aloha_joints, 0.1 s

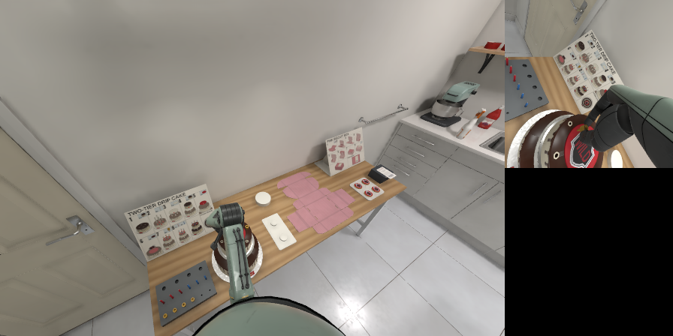R joints -26 6 121 11 -99 -39, 475 229 1071, 10 -22 -97, 42 89 -16, 2, tips 20 41 149, 21 72 151, 8 53 83, -13 49 73. Torso joints 829. Base. Head 13 42. Camera 112 19 1816, 72 17 -67, 22 -97 0
[-0.446, 0.099, 2.115, 0.187, -1.726, -0.683, 0.02, 0.020, 0.041, 0.149, 0.021, 0.072, 0.151, 0.008, 0.053, 0.083, -0.013, 0.049, 0.073, 0.829, 0.000, 0.000, 0.000, 0.224, 0.734]

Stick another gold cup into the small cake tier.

[-0.293, 0.139, 2.033, 0.377, -1.675, -1.015, 0.00, 0.020, 0.046, 0.148, 0.022, 0.068, 0.149, 0.008, 0.053, 0.083, -0.013, 0.049, 0.073, 0.829, 0.000, 0.000, 0.000, 0.223, 0.734]
